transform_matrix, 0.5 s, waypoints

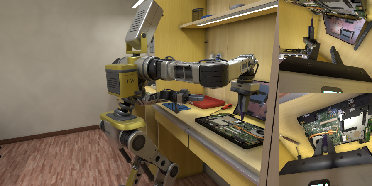R 263 -486 127, 0 0 -100, 37 93 0, 13. L 260 -274 140, 46 -89 0, 89 46 0, 36. Base. Camera -572 -837 399, 58 78 -22, 80 -60 -5
right matrix: -0.930 0.368 0.002 0.263 0.368 0.930 -0.002 -0.486 -0.002 -0.001 -1.000 0.127; gripper: 0.013
left matrix: 0.001 0.890 0.457 0.260 0.000 0.457 -0.890 -0.274 -1.000 0.001 0.000 0.140; gripper: 0.036
base: 0.000 0.000 0.000

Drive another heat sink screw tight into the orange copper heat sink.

right matrix: -0.876 0.482 0.002 0.264 0.481 0.876 -0.004 -0.486 -0.004 -0.003 -1.000 0.121; gripper: 0.000
left matrix: 0.001 0.890 0.457 0.260 0.000 0.457 -0.890 -0.274 -1.000 0.000 0.000 0.139
